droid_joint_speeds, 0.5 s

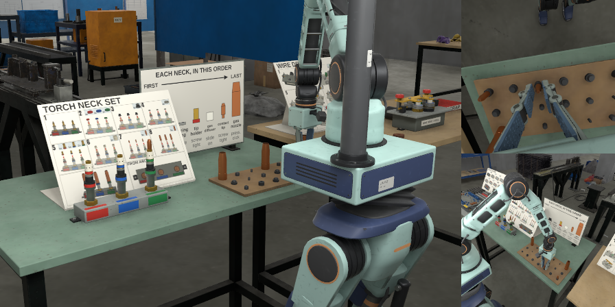R joints 29 43 -3 111 4 27 -41, 418 -240 46, 0 0 -100, -10 100 0, 21. Torso joints 431. Base. Camera -822 1045 586, 75 -60 -28, -62 -78 0

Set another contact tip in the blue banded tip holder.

[0.00, 0.00, 0.00, 0.00, 0.00, 0.00, 0.00, 1.00, 0.000, 0.000, 0.000, 0.000]
